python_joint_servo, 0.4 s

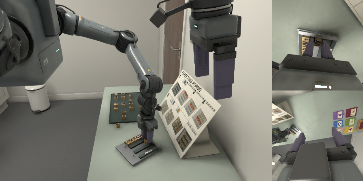R joints -26 141 33 97 -70 37 134, 512 -358 532, 15 -1 -99, -1 -100 1, 94. L joints 70 14 -110 81 -63 -15 9, 432 62 41, 0 0 -100, 54 -84 0, 28. Torso joints 699. Base. Camera 348 -714 697, 4 89 -45, 100 -6 -2
right.servo_j([-0.453, 2.469, 0.569, 1.701, -1.218, 0.652, 2.347])
right.gripper.move(0.094)
left.servo_j([1.230, 0.249, -1.920, 1.411, -1.091, -0.261, 0.151])
left.gripper.move(0.028)
torso.move(0.699)
base.move(0.000, 0.000, 0.000)

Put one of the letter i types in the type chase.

right.servo_j([-0.454, 2.468, 0.570, 1.702, -1.218, 0.652, 2.349])
left.servo_j([1.311, 0.368, -1.955, 1.603, -1.098, -0.260, -0.016])
left.gripper.move(0.034)
